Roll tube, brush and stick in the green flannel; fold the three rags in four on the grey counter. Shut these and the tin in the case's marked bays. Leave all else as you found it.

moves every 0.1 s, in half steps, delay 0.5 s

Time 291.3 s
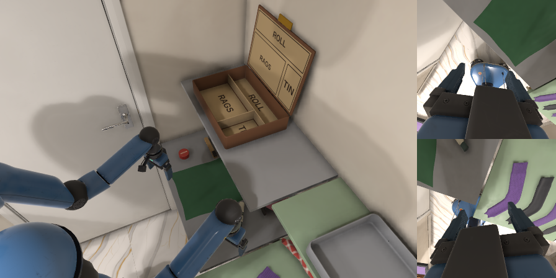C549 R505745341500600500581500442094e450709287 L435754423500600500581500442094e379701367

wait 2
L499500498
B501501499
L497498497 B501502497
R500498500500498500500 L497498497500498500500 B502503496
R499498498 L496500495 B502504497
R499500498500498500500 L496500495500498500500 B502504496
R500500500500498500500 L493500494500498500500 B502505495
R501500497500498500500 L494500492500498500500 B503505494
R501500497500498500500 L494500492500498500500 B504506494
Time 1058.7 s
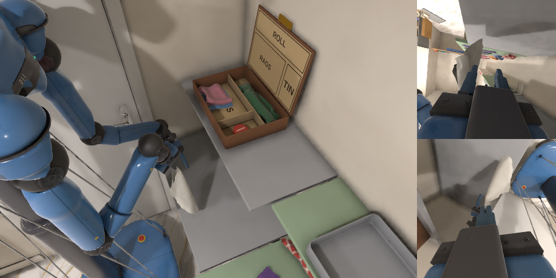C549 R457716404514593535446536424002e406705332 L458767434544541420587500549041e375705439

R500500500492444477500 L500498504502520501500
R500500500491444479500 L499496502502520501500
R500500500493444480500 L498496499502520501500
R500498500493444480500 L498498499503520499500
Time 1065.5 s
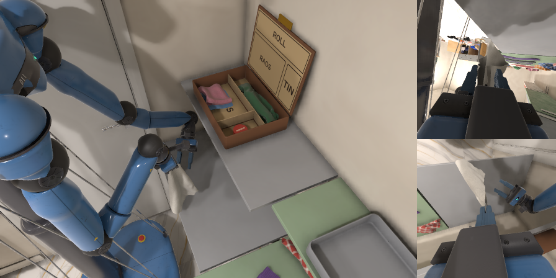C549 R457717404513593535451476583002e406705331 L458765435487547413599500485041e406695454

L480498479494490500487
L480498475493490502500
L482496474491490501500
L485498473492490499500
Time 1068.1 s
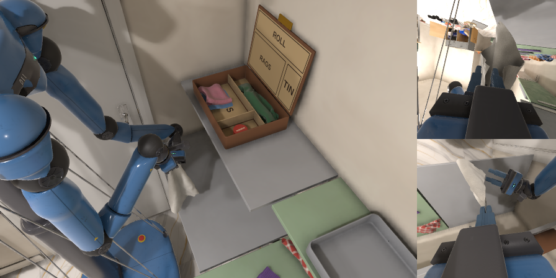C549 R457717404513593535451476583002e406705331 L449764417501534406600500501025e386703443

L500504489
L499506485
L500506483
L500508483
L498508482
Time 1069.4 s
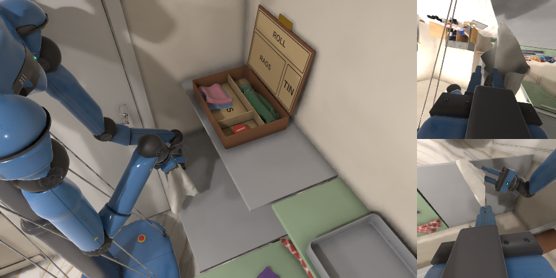C549 R457717404513593535451476583002e406705331 L449767410501534406600500501025e386703441

L500498500500500500475
hold
hold
hold
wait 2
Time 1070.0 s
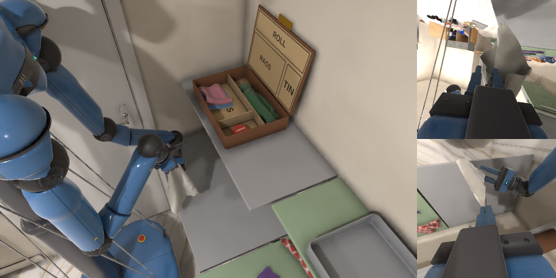C549 R457717404513593535451476583002e406705331 L449767410501534406600500501025e386703441

hold
hold
hold
hold
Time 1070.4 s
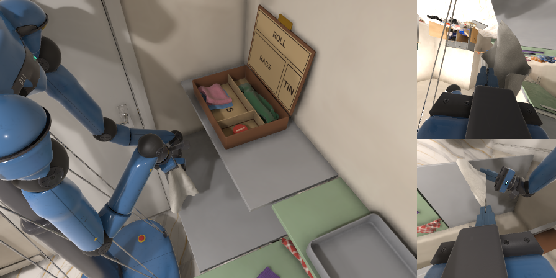C549 R457717404513593535451476583002e406705331 L449767410501534406600500501005e386703441

hold
R500500500499506502500 L498500506504496500500
R502502501500512504500 L497500514508494501500
R503506499502518507500 L495498518513494501500
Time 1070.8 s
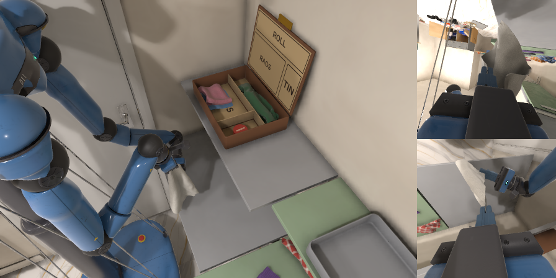C549 R457717404513593535451476583002e406705331 L449767410501534406600500501002e386703441

R503506499502524507500 L494498521514494501500
R503508497502526507500 L494496521516492502500
R503508497501526509500 L496492522517490500500
R504508495501528509500 L496492522517490500500
R504508495503528510500 L495492519516492502500
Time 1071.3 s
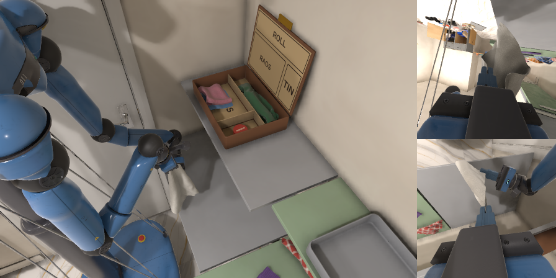C549 R457717404513593534455475586002e406705332 L449767411503537407600500504002e383704440

R504508495503526510500 L495490519516492502500
R505508493501526509500 L496488520516492502500
R504508491501526509500 L496486520519492501500
R504510489501526509500 L496484522521492502500
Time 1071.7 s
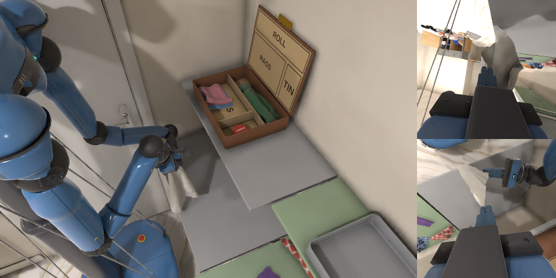C549 R458719403514593533474471592002e406705331 L448766416509548413600500510002e376705438

R506510485503528510500 L496480522523492502500
R507510481503528510500 L496478522523492501500
R508510479502526507500 L496474522522492500500
R509510478502526507500 L496474520521494502500
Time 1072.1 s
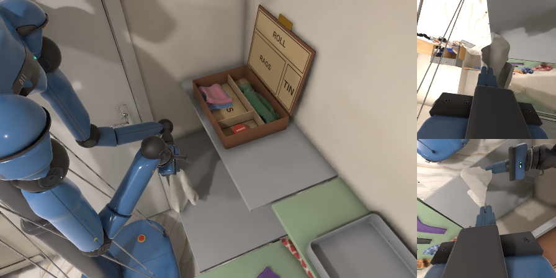C549 R459720402514594531495469595002e405705331 L447764420513559420599500516002e370705435

R509510478501526509500 L497472518521494502500
R508510479501526509500 L499474514521492502500
R507512481501526509500 L502474511521492502500
R507510481503526510500 L503476508521494502500
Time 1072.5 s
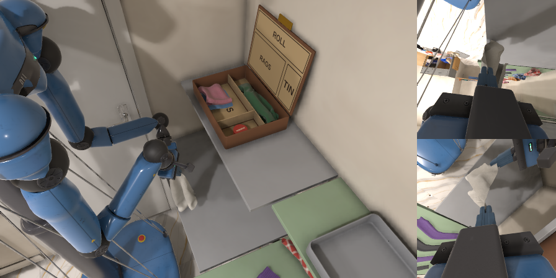C549 R460723399513594530517468593002e404705330 L446760425517572433598497522002e364705432

R508510484503528510500 L502478505521494502500
R508510484501528509500 L502478505519494501500
R508510484501526509500 L505476504519494501500
R508510484501526509500 L507476505519492501500
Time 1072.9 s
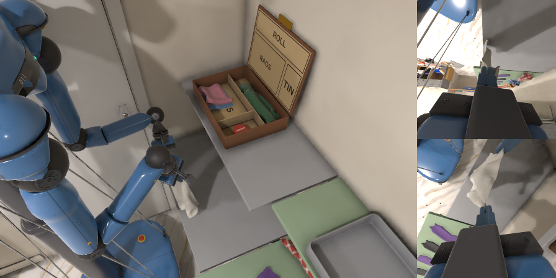C549 R462725394513595528537469587002e402705328 L445754430520582446596494527002e360704430

R510510485501526509500 L507478505519492501500
R510510485501526509500 L505478504518494503500
R508510484503526508500 L505478504518494503500
R508510484503528508500 L506478502521494502500
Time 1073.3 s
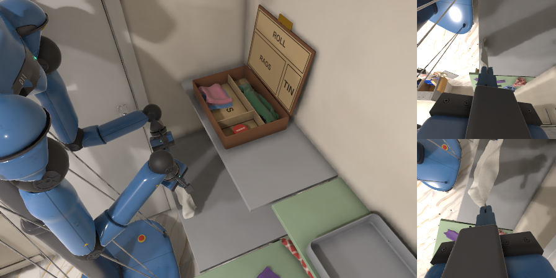C549 R464728391512595527557471577002e401705328 L446749431521589461595491530002e357704431

R507510483501528509500 L507478498521494502500
R507510483501526509500 L506478496518496503500
R508510486502522507500 L506482496516496504500
R508510486502520507500 L506484496514496503500
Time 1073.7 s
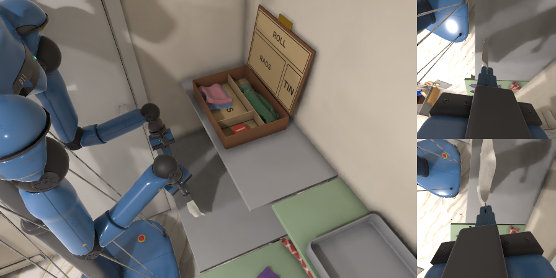C549 R466730387511596526573475564002e400704328 L447744432521594475593488533002e357704432

R504508489500516506500 L506488496510498502500
R503504493500510504500 L503492497508498501500
R501502496 L501496498
R500500500500502500500
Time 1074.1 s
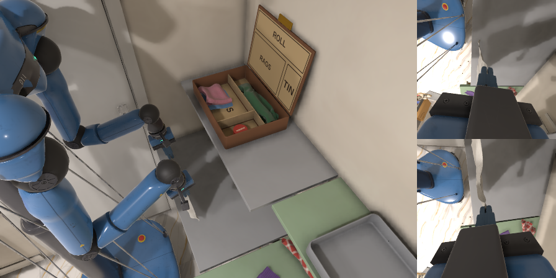C549 R468732383510596525586479547002e399704328 L448739432521597490592484535002e360705434

hold
hold
hold
hold
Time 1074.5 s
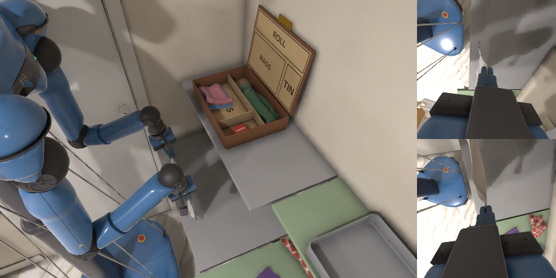C549 R469734381508596525591483536002e399704329 L450736431519598499592482536002e363705435

hold
hold
hold
hold
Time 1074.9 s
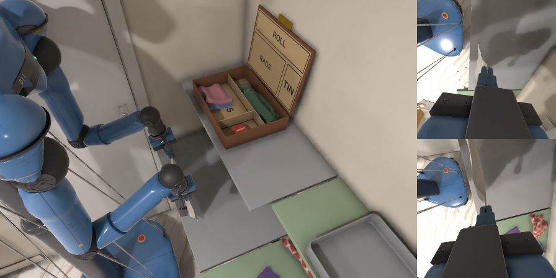C549 R469734381509596525592483536002e399704328 L449736431519598500592482536002e363705435

hold
hold
hold
hold
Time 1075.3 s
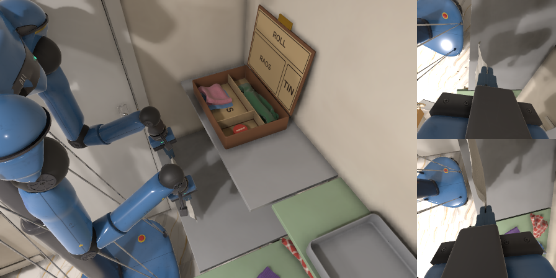C549 R469734381509596525592483536002e399704328 L449736431519598500592482536002e363705435

hold
hold
hold
hold
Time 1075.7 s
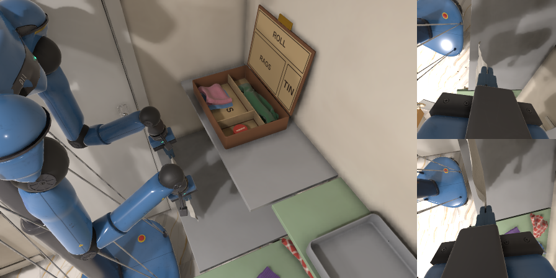C549 R469734381509596525592483536002e399704328 L449736431519598500592482536002e363705435

hold
hold
hold
hold
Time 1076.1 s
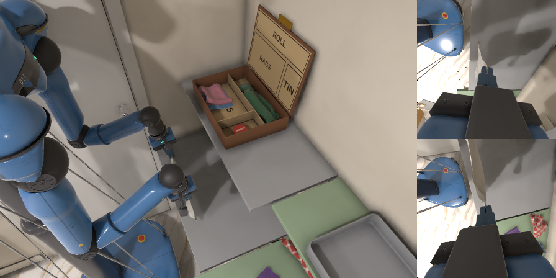C549 R469734381509596525592483536002e399704328 L449736431519598500592482536002e363705435

R491500495 L493498497
R480500490499500502500 L481500493499500502500
R471500487 L469500490499500504500
R465500484500500504500 L464500488499500504500
R462502483 L462502487499500504500
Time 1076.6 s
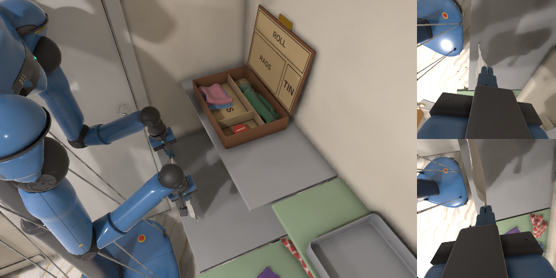C549 R469734381509596525592483536002e399704328 L449736431519598500592482536002e363705435

R462504483499500504500 L460502487
R460504482 L459502484499500502500
R458504481499502504500 L457504483499500504500
R462506483 L462506487
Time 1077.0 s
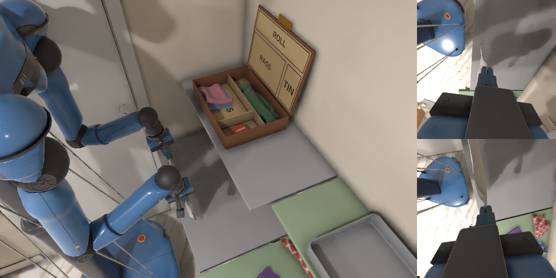C549 R465734379508597525592483536002e395704326 L446736430517598499592484536002e360705435

R472510489499500504500 L471508491499500504500
R485522494498500506500 L482522495497500507500
R496534499496500509500 L494534498496500509500
R503540499496500509500 L502540501496500509500
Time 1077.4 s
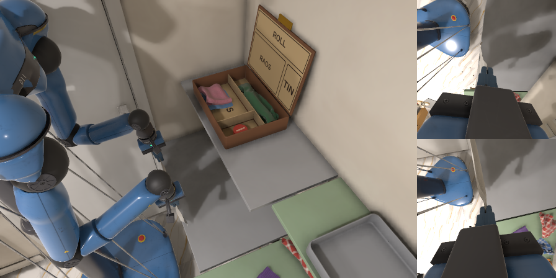C549 R457735375505597524592486536002e388702322 L437736427516599499592486536002e352704436

R504540500496500509500 L506540502497500507500
R509536504497500507500 L511538504498500506500
R517532507498500506500 L517534507498500506500
R524530509499500504500 L522530509498498506500
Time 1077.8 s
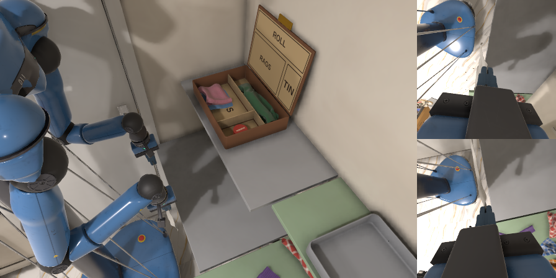C549 R450738373503597523593489536002e383700318 L430739424512599497593490536002e348702438

R528530511499500504500 L526528510499498504500
R528528511499500504500 L528526511499500502500
R528526511 L528526511
R528524511 L528524511
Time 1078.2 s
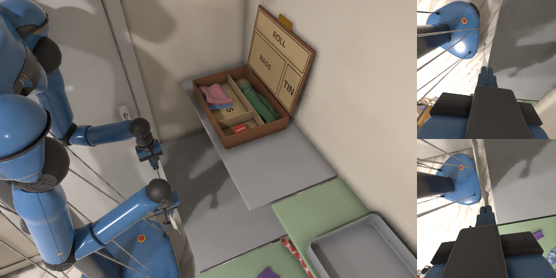C549 R451747373496598521593497536002e386701321 L432748425506600495593496536002e350703436

R528522511 L528522511
R530520512 L530522512
R532520512 L532520512
R532522512 L532520512
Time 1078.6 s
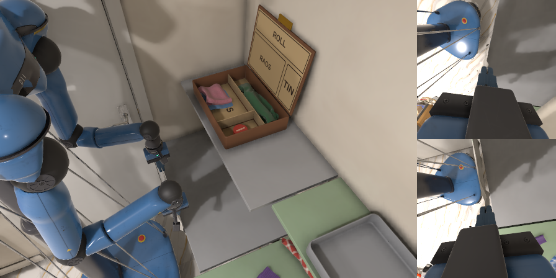C549 R457753375493598520593500536002e392703325 L437755427503600494593500536002e356704435

R532522512 L532522512
R532520512 L532522512
R530522512 L530522512
R529524509 L530522512
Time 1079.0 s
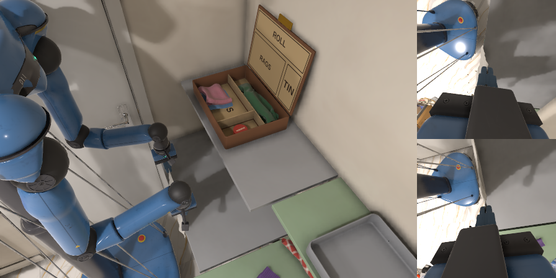C549 R463758378492598520593500536002e398704328 L444760429503600494593500536002e362705434

R531522510501500498500 L528524511
R530522512501500496500 L528524511501500498500
R528524511 L530524512
R528526511 L529524513501500496500
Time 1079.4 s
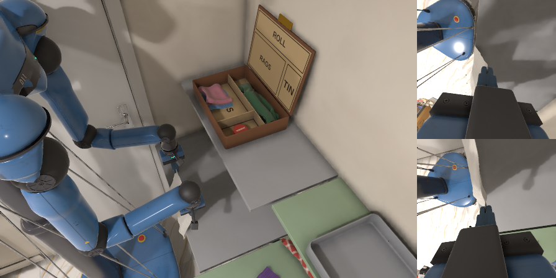C549 R471763381492598520593500536002e404705332 L451765432503600494593500536002e369705434

R528526511501500498500 L530524512
R530524512501502496500 L528524511
R530522512 L530522512501500498500
R530524512501500496500 L530526512501500496500
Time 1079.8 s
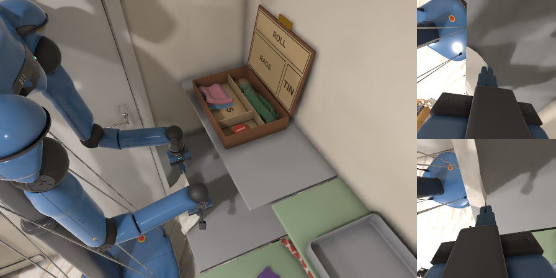C549 R477769383493598520593499536002e410705335 L457771435503600494593499536002e376705435

R530526512 L530526512501500496500
R530526512501500496500 L530524512501498496500
R532520512500500494500 L532522512502498494500
R534512513501500492500 L534512513504500491500
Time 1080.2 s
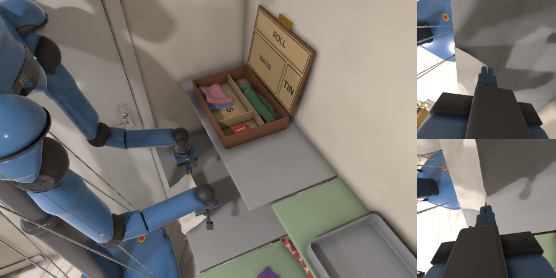C549 R484775385495598521593497536002e416705338 L464776437504600495593498536002e382704435

R535504514504500489500 L537502514504500489500
R539498515506500485500 L539498515505500487500
R541496516507500483500 L541498516507500483500
R541498516507500483500 L541498516507500481500
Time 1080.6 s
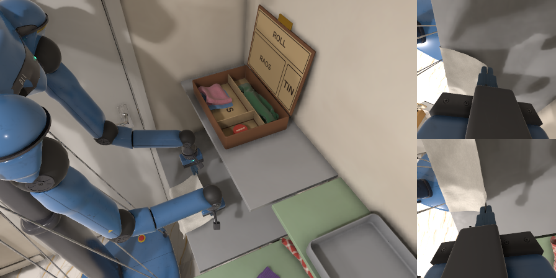C549 R490780388497598522593495536002e422704341 L471782440507600495593495536002e389703436

R539498515507502481500 L539498515507500481500
R535500514507502481500 L537500514507500483500
R530500512506500485500 L532500512506500485500
R524500509504500489500 L524500509505500487500
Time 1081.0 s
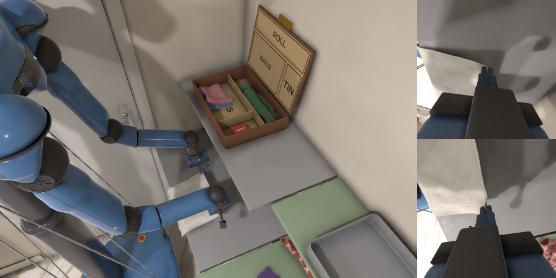C549 R498782391505597524592486536002e427703343 L479784443515599499592487536002e394701437

R517500507503500493500 L517500507504500491500
R507500503502500494500 L507500503
hold
hold
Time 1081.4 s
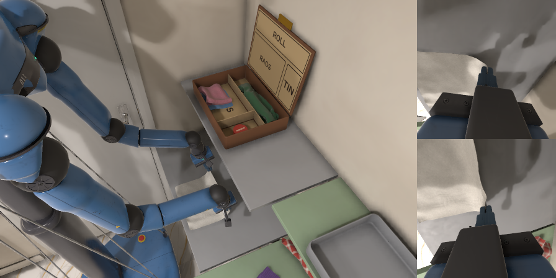C549 R507782395518594529590472534002e428702344 L488784447527596503590473535002e396701437

hold
hold
hold
R493496497 L493496497501500498500
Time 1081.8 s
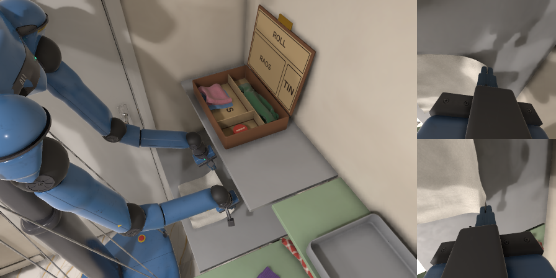C549 R511782396524592531588466534002e429702344 L492784448534594506588466534002e397700437

R483490493 L483490493
R474486490501500498500 L474486490499500497500
R468486488 L466486489499500497500
R465490486501500498500 L465488486501500496500
R465492486501500498500 L465492486501500496500
